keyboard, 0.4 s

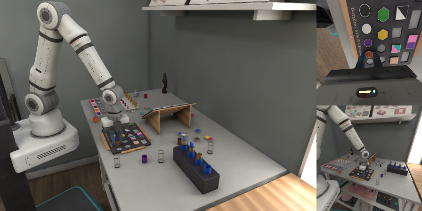R -184 542 831, 0 100 0, 90 0 43, 21. Base. Camera 567, 0 40 92, 100 -1 0

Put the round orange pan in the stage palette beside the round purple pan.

> f3 z10
